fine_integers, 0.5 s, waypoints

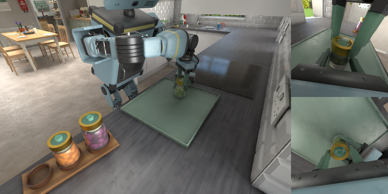R 461 -5 1011, -2 1 -100, -82 58 2, 57. L 460 -6 967, 22 -94 -26, -97 -23 -1, 59. Base. Camera 742 -659 1381, -53 63 -57, 78 63 -2
46122,-527,101130,14405,-27809,-244,5708,46042,-646,96693,15848,-12652,12224,5860,0,0,0

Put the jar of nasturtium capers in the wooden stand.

46120,-577,101135,10165,-29665,-178,4625,46039,-650,96675,15870,-12678,12196,4881,-1,3,1
